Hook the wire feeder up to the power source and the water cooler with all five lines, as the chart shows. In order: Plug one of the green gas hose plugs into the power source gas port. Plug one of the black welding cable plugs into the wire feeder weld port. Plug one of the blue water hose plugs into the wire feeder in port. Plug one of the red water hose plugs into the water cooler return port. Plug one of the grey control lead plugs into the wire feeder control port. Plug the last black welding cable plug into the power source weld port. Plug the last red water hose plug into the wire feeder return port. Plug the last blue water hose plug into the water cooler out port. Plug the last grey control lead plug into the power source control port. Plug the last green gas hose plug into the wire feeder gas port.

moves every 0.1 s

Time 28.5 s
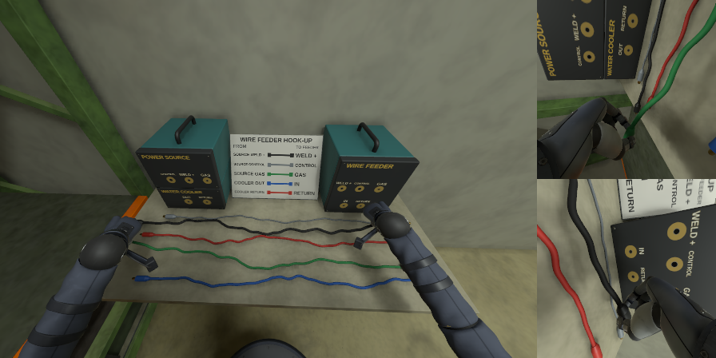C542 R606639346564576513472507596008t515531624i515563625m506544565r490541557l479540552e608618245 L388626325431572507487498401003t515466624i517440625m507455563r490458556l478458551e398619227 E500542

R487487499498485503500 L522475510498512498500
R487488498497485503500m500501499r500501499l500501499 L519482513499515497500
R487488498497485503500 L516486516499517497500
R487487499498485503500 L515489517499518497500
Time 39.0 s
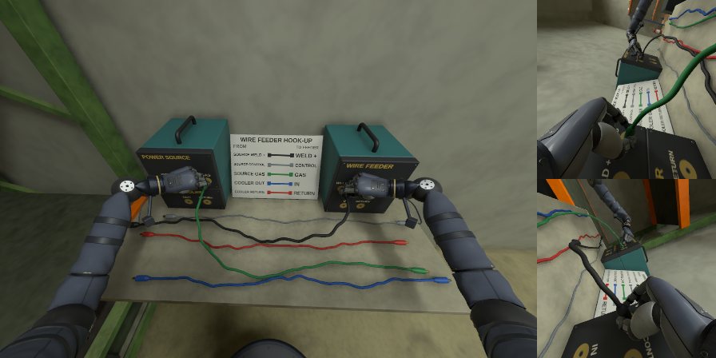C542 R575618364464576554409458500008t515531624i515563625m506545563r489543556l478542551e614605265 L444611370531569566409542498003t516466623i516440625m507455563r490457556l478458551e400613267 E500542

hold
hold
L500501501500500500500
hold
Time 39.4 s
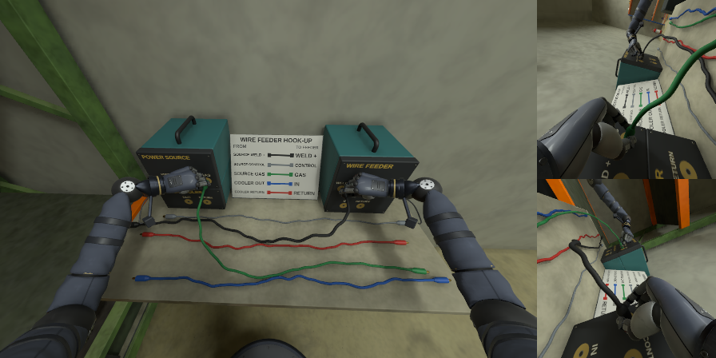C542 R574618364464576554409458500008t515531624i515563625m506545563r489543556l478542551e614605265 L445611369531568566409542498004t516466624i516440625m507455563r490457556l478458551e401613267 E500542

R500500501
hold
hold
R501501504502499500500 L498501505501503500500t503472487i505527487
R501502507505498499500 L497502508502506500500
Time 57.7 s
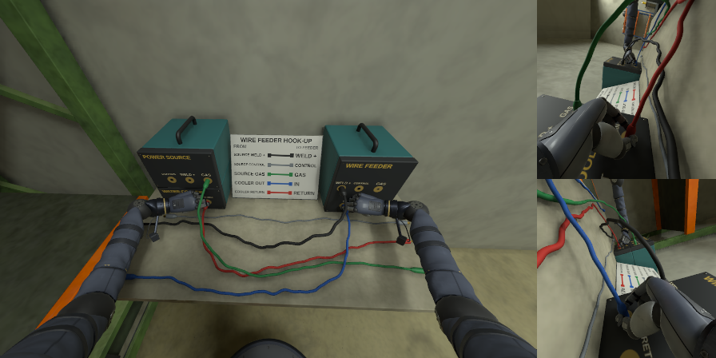C541 R583643368463571561409459493004t518534624i516560625m507545562r490543556l478541551e603613270 L437643374540566564410543513003t519466624i516440625m507455563r490457556l478458551e407615274 E500542

R503502512501500500500 L499503513t500470486
L499503513
hold
hold
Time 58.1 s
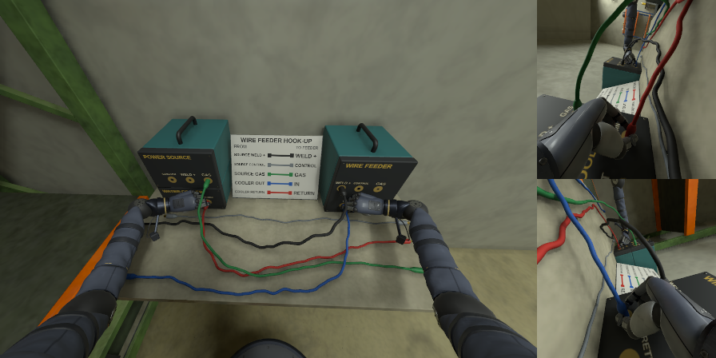C541 R583643369462570561409458492003t519534623i516560625m507545562r490543556l478541551e603612272 L437643374540566564410542513003t520465623i516440625m507455563r490457556l478458551e407614275 E500542

R502501510500502500500
R501501506499504500500 L500502507499497500500
R501500502498505500500 L501501502498495500500
R500500499498505500500 L501501499498495500500
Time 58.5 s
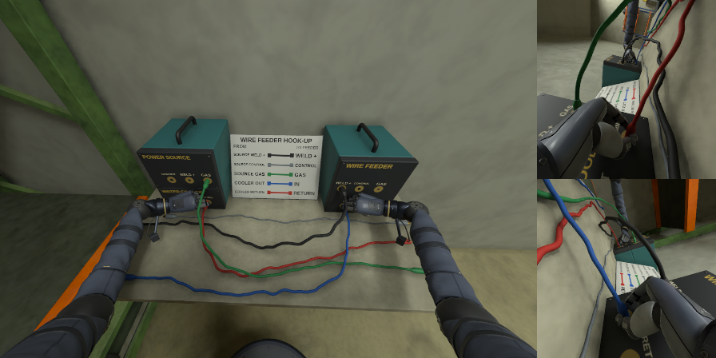C541 R583643368464571561409458495004t518534623i516560625m507545562r490543556l478541551e603613268 L437643373539566564410542511003t520465623i516440625m507455563r490457556l478458551e407615271 E500542

R500499497499504501500 L501501497498496500500
R501499497 L501500498499497500500
R501499498500501500500t503526489i505473487 L500500498
Rt504529487i506470485
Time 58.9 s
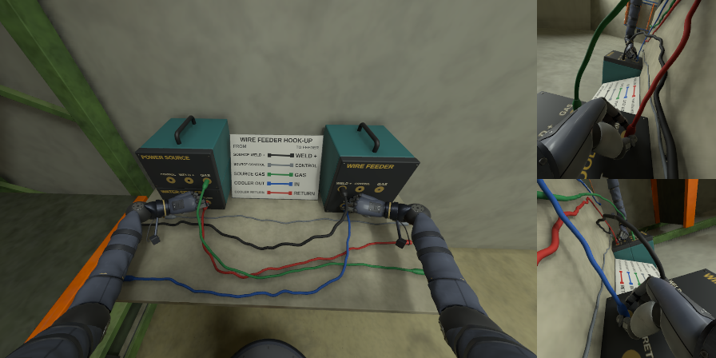C542 R583643366467571561409458500004t516534624i516560625m507545562r490543556l478541551e604615264 L437643371536568564410543505003t518466624i515440625m507455563r490457556l478458551e406617267 E500542

Lt502470486i506531485
R500499499
hold
hold
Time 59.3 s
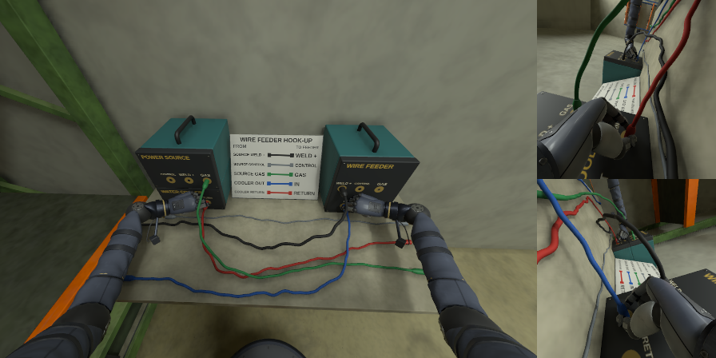C542 R583643366467572562409458500004t517534624i516560625m507545562r490543556l478541551e604615264 L437643371536568565410543505003t518465624i516440625m507455563r490457556l478458551e406617267 E500542

hold
R500499499 Lt503470486
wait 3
Rt504528488i505472487 L500500498t504471488i506529486
Rt502514495i502486495 Lt502486495i503515495
Rt500499500i499500500 Lt499500500i500499500
Rt500498500i500501500 Lt500501500i500498500
Rt500498500i500503500 Lt500502500i499497500
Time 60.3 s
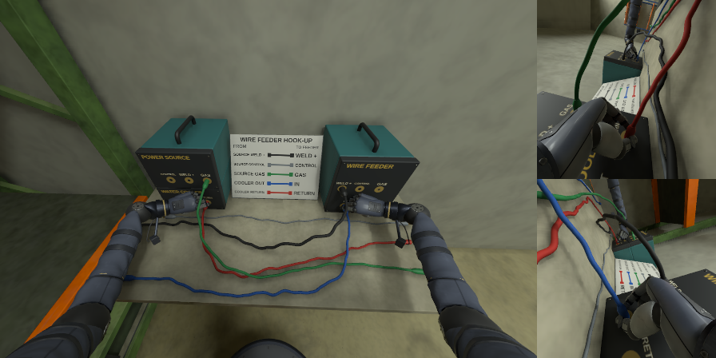C542 R583643366467572561409458500007t517531624i515561626m507545562r490543556l478541551e604615264 L437643371536568564410543505006t518467624i515437626m507455563r490457556l478458551e406617267 E500542

Rt500497500i500504500 Lt501503500i500497500
Rt499492500i499509500m500499503r500498502l500499502 Lt500509500i500492500m500501503r500501502l500501502
Rt499492500m500499504r500499503l500499503 Lt498511500i500491500m500502504r500501504l501502503
Rt499494500m500499508r500498507l501497504 Lm500502507r500503505l501503504
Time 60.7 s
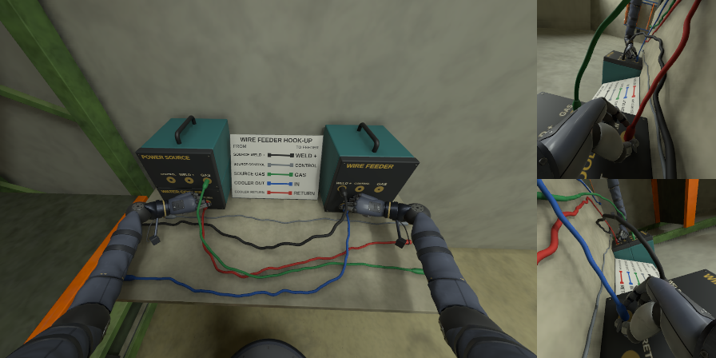C542 R583643366467572561409458500015t516526624i515568626m507544564r490542557l478541552e604615264 L437643371536568564410543505014t518473624i515432626m507456565r490458557l478459552e406617267 E500542

Ri500502500m500499507l501499505 Lt498504500m499501507r500501506l501501505
Rm500500506 Lm499499506r500500504
Rm500500502r500500502l500500503 Lr500500504l500500503
Rm500500502r500500502 Lr500500502
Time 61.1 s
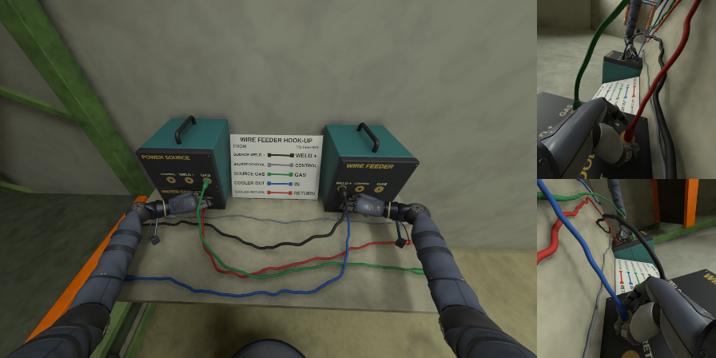C542 R583643366467572561409458500020t516522624i515571626m507543572r490540563l479539557e604615264 L437643371536568564410542505023t516479624i515427626m506457573r490459564l479461558e406617267 E500542

R501499498m499500502r500500502l500500502 L499499498m500500501r500500502l500500502
R502497495r500500502 L498497496m500500501
R504494491 L497494492r500500501
R506491488500501500500r500500501 L495491488500499500500
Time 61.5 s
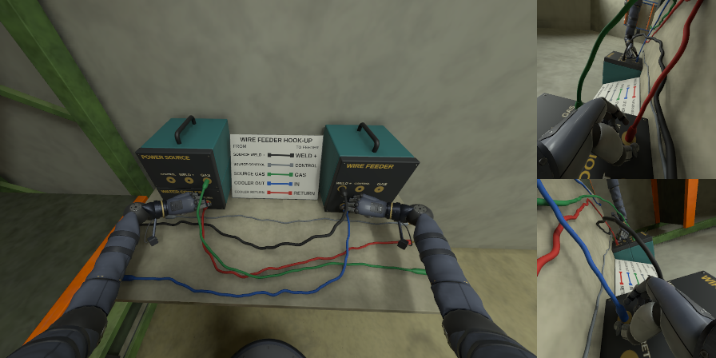C542 R584642364467572561409458500021t516522624i515572626m506543574r490540565l478539559e605615262 L436642369535568564410542505023t516479624i515426626m506457574r490459566l478461560e405617265 E500542

R508490486499503499500 L491490486499496501500
R510491486499506498500 L486492487498493502500
R514493488499510497500 L483494490498490502500
R517497491498513497500 L481497492498486503500
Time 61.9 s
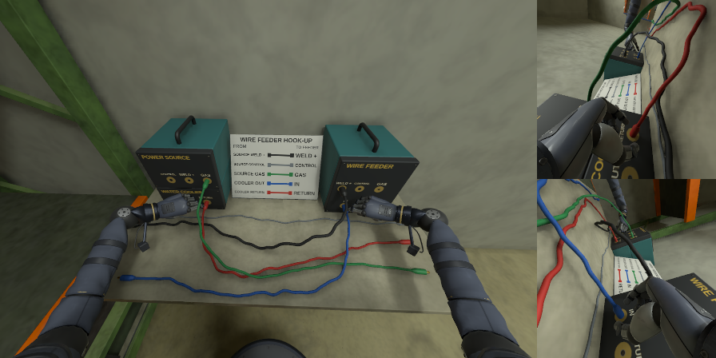C542 R589638358475573563408461509021t516522624i515572626m506543574r490540566l478539559e609615252 L430638364527570566409540495023t516479624i515426626m506456574r490460566l478461560e400617256 E500542

R519499493497515496500 L479499494497484504500
R519500493497516496500 L478500496497483504500
R519500493498516496500 L478500497497482504500
R519500494498516495500 L479500496497483504500
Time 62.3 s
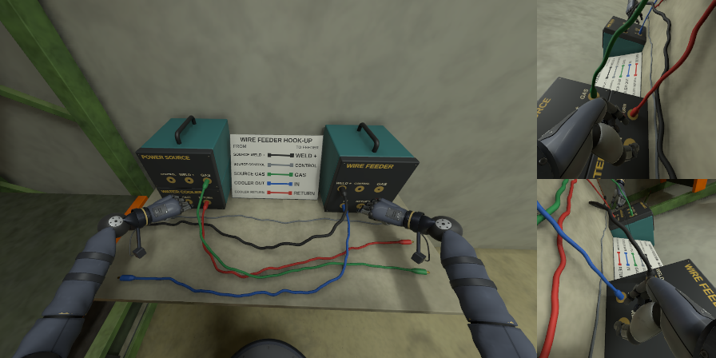C542 R598638355495577564411467533021t516522624i515572626m506543574r490540566l478539559e611615242 L419638362505574567411534469023t516479624i515426626m506456574r490460566l478461560e396616247 E500542

R519500494498516495500 L479499496497483504500
R519501494498516495500 L479500496497483504500
R519501494497517495500 L478500497497483504500
R519500494497517495500 L478500497497482504500
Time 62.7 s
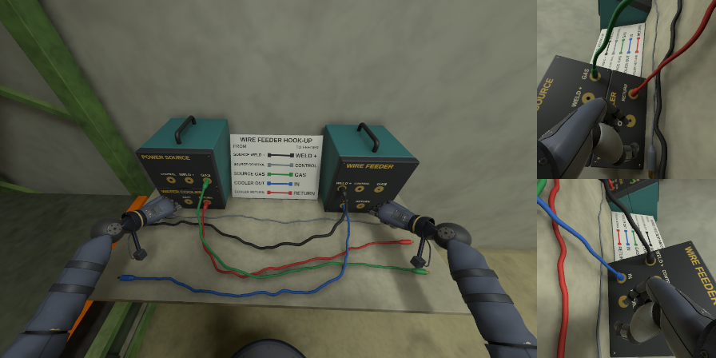C542 R608638352517579559421475555021t516522624i515572626m506543574r490540566l478539559e613614235 L409638360484577562420526446023t516479624i515426626m506456574r490460566l478461560e393615241 E500542

R519500494498516495500 L479500497497482504500
R518500495498516496500 L479500497497483504500
R519501495497516496500 L478500498497483505500
R519501495497516495500 L478500498497482505500
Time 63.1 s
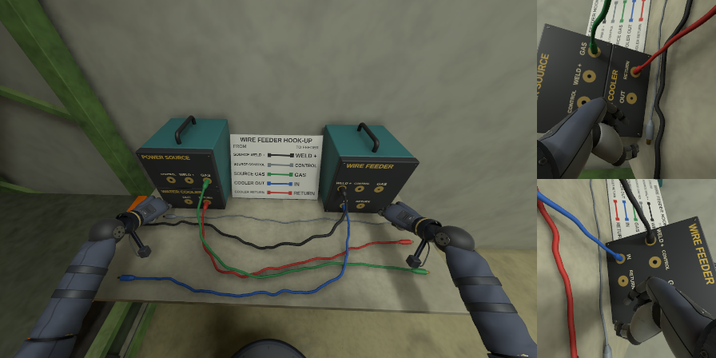C542 R616638350533579551433481572021t516522624i515572626m506543574r490540566l478539559e611616232 L400638359466578553434520428023t516479624i515426626m506456574r490460566l478461560e398619240 E500542

R519501495497516495500 L478500498497482504500
R520500496498516495500 L478500498496483504500
R519500498498517495500 L477500497496483504500
R518501500497517495500 L478500498497482505500
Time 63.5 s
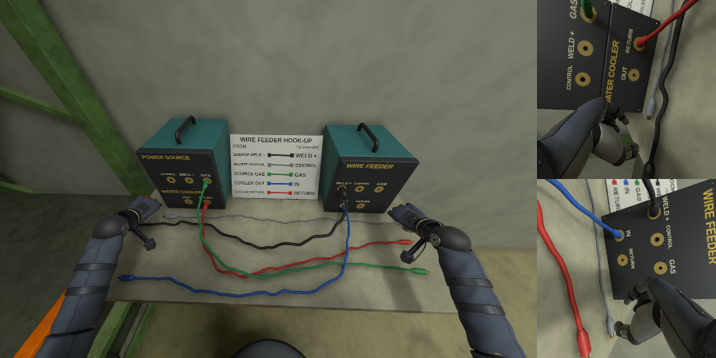C542 R626638347552578536455489589021t516522624i515572626m506543574r490540566l478539559e605620233 L387638357448578535458512410023t516479624i515426626m506456574r490460566l478461560e405623243 E500542

R517503505497516495500 L478502499497482505500
R515504510497516495500 L477502499496483505500
R514504515497516495500 L477504500496483504500
R513504518497516495500 L478505501497483504500
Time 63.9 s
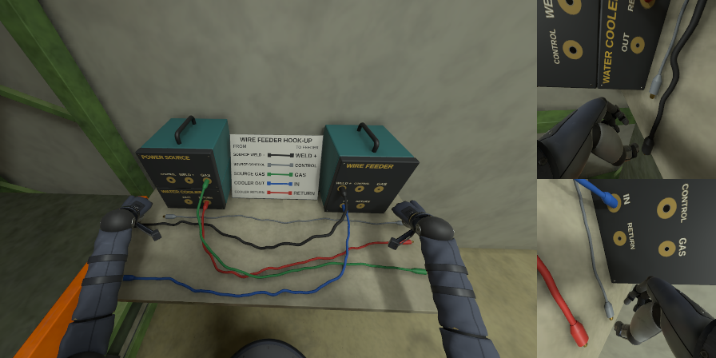C542 R634640350564575518478496597021t516522624i515572626m506543574r490540566l478539559e598624244 L377639356436575515483505402023t516479624i515426626m506456574r490460566l478461560e412626250 E500542

R512504517498515495500 L480505501497484504500
R511504515498513495500 L483505501497486504500
R508503512498510496500 L487504501498489503500
R505501508499507498500 L491502501499493502500
